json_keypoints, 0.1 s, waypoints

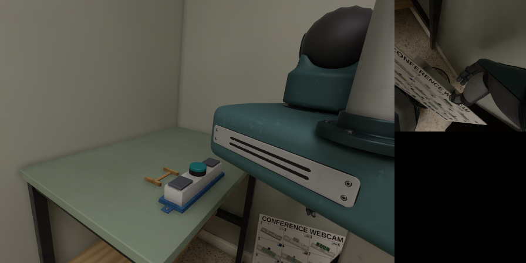R 209 -466 609, -35 35 -87, 53 -69 -49, 36, tips 15 21 125, 21 72 125, 4 73 125. Base. Camera -107 387 1133, 79 -55 -26, -55 -83 8
{"arm": {"points": [251.0, -508.3, 713.1, 194.3, -446.5, 622.7, 224.3, -485.3, 594.9], "thumb": [15.1, 21.0, 124.6], "index": [20.8, 72.1, 125.1], "middle": [4.2, 72.7, 125.0]}, "base": [0.0, 0.0, 0.000]}

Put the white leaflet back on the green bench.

{"arm": {"points": [251.5, -507.2, 692.9, 194.5, -445.5, 602.6, 224.7, -484.6, 574.7], "thumb": [15.1, 20.7, 123.9], "index": [20.7, 72.3, 125.1], "middle": [4.2, 72.5, 124.6]}, "base": [0.0, 0.0, 0.001]}
